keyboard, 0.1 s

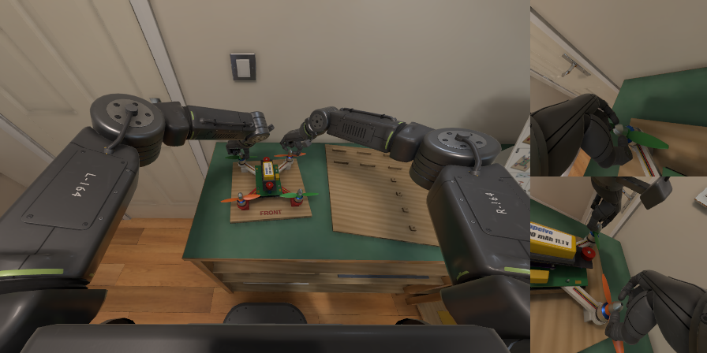R 99 472 517, 3 100 -1, -77 3 64, 11, tips 14 23 90, 15 56 92, 6 37 58, -8 34 52, -18 34 46. L -94 473 499, 0 100 -1, 78 0 -63, 12, tips 14 -22 90, 14 -56 92, 5 -36 62, -8 -34 55, -18 -33 50. Base. Head 0 50. Camera 564, 0 77 64, 100 0 0

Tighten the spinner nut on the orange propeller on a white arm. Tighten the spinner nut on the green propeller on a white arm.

R> q3 middle 0 0 1 ring 0 0 1 little 0 -1 1
